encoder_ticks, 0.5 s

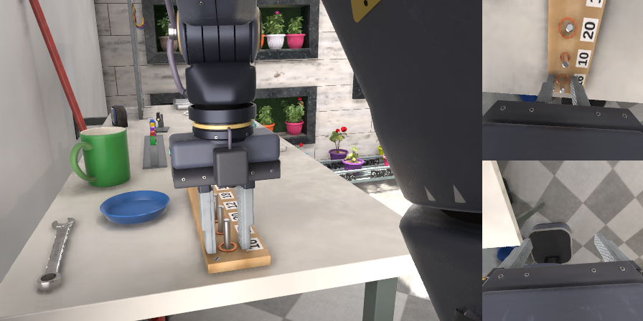R joints -12 22 6 79 -21 85 21, 476 -172 978, 0 0 -100, 0 -100 0, 110. L joints -1 20 -3 106 -23 56 11, 430 258 824, 0 0 -100, 0 -100 0, 28. Torso joints 372. Camera 44 326 1030, 94 -21 -28, -22 -97 -2
1911,2299,2120,2952,1804,3020,2288,110,2034,2274,2009,3250,1787,2688,2177,28,372

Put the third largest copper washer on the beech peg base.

1911,2299,2120,2952,1804,3020,2288,110,1997,2182,2030,3185,1809,2850,2168,68,372
